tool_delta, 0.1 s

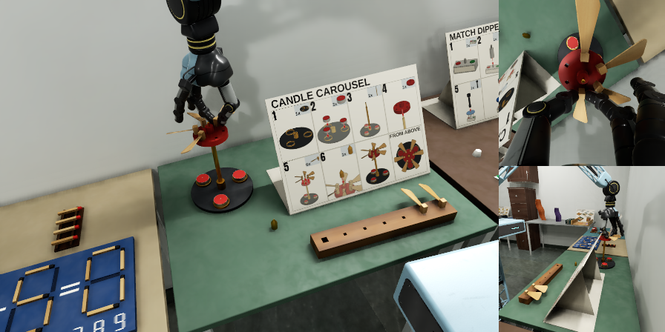R -127 423 708, -1 100 5, -90 -3 44, 7, tips 0 -16 176, 30 94 177, 0 14 178, -30 95 177. Camera 653, -6 64 76, 100 10 0

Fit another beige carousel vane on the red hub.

R500503500500500491493t500509496i500500500m500485494r500500500
